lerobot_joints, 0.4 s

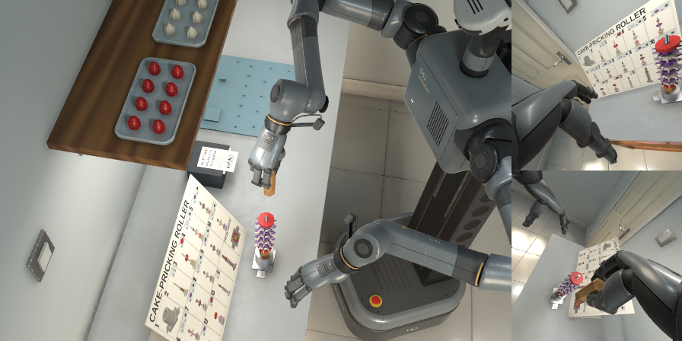R joints 91 55 -80 114 75 -54 45, 562 35 1148, -1 0 -100, 75 67 -1, 21, tips 17 28 123, 25 67 124, 6 64 124, -13 42 57. L joints 22 93 -35 131 50 -54 61, 530 301 1049, 1 0 -100, -100 0 -1, 96, tips 17 13 122, 29 -106 123, 6 -107 125, -18 -107 121. Torso joints 736. Base. Camera 841 835 2437, -16 -53 -83, -96 28 1
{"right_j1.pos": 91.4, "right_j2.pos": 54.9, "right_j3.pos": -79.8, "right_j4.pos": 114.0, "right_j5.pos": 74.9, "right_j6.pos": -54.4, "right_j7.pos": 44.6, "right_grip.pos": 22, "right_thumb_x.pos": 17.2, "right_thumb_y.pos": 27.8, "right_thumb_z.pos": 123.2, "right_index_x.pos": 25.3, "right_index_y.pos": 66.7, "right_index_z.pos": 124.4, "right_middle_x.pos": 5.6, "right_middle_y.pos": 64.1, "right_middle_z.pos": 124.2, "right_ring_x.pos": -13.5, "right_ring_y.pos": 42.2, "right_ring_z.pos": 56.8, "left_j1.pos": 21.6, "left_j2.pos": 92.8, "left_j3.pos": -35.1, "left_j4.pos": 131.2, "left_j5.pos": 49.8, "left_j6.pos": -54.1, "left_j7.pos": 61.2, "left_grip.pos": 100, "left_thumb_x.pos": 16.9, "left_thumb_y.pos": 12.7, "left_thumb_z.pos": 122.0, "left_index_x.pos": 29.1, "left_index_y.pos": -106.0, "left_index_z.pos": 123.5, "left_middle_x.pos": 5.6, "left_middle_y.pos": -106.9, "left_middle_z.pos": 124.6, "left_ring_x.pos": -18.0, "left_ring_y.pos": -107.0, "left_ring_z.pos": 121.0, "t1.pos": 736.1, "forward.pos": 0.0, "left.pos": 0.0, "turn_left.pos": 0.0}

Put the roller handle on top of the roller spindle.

{"right_j1.pos": 92.2, "right_j2.pos": 45.4, "right_j3.pos": -80.1, "right_j4.pos": 102.1, "right_j5.pos": 75.3, "right_j6.pos": -54.0, "right_j7.pos": 41.8, "right_grip.pos": 7, "right_thumb_x.pos": 19.3, "right_thumb_y.pos": 41.8, "right_thumb_z.pos": 119.9, "right_index_x.pos": 24.3, "right_index_y.pos": 59.4, "right_index_z.pos": 122.3, "right_middle_x.pos": 5.6, "right_middle_y.pos": 58.0, "right_middle_z.pos": 122.0, "right_ring_x.pos": -13.3, "right_ring_y.pos": 41.4, "right_ring_z.pos": 57.3, "left_j1.pos": 21.6, "left_j2.pos": 92.8, "left_j3.pos": -35.1, "left_j4.pos": 131.3, "left_j5.pos": 49.8, "left_j6.pos": -54.2, "left_j7.pos": 61.3, "left_grip.pos": 100, "left_thumb_x.pos": 16.9, "left_thumb_y.pos": 12.7, "left_thumb_z.pos": 122.0, "left_index_x.pos": 29.1, "left_index_y.pos": -106.0, "left_index_z.pos": 123.5, "left_middle_x.pos": 5.6, "left_middle_y.pos": -106.9, "left_middle_z.pos": 124.6, "left_ring_x.pos": -18.0, "left_ring_y.pos": -107.0, "left_ring_z.pos": 121.0, "t1.pos": 736.1, "forward.pos": 0.0, "left.pos": 0.0, "turn_left.pos": 0.0}
